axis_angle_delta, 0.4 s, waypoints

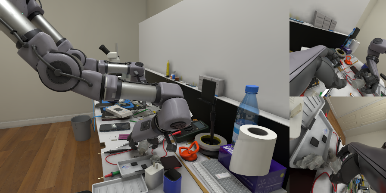R 479 -200 26, 23 51 -83, -91 41 0, 52, tips 15 13 124, 24 80 125, 5 80 125, -11 40 66, -27 38 60. L 569 -39 125, -37 -78 -50, -91 42 0, 60, tips 15 -9 124, 24 -84 125, 5 -84 125, -11 -40 66, -27 -38 59. Base. Camera 319 -733 378, 28 92 -28, 96 -29 -1

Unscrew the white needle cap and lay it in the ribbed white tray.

right position: 0.0 0.0 0.0; gripper: 4.1; thumb: 0.0 0.6 0.0; index: 0.0 -0.6 0.0; middle: 0.0 -0.6 0.0; ring: 0.0 0.0 0.1; little: 0.0 0.0 0.1
left position: 0.0 0.0 0.0; gripper: 6.0; thumb: 0.0 0.0 0.0; index: 0.0 0.0 0.0; ring: 0.0 0.0 0.0; little: 0.0 0.0 0.0
